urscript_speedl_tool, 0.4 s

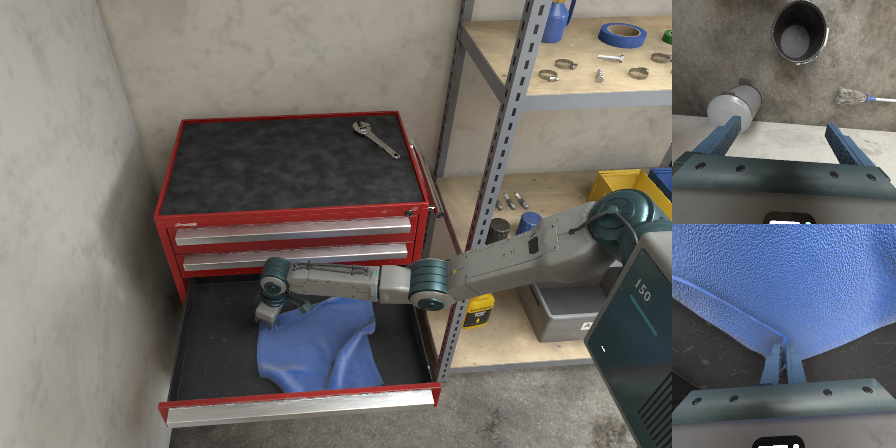R -176 1094 803, -16 99 6, -35 0 -94, 6. L -116 908 89, 0 100 0, 8 0 -100, 110. Camera 1779, 0 68 74, 100 0 0

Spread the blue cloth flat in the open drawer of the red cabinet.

speedl(in_tool([-0.022, -0.007, -0.033, 0.13, -0.12, -0.12]), a=5) # right
rq_move(238) # right
speedl(in_tool([0.000, 0.000, 0.000, 0.00, 0.00, 0.00]), a=5) # left
rq_move(0) # left
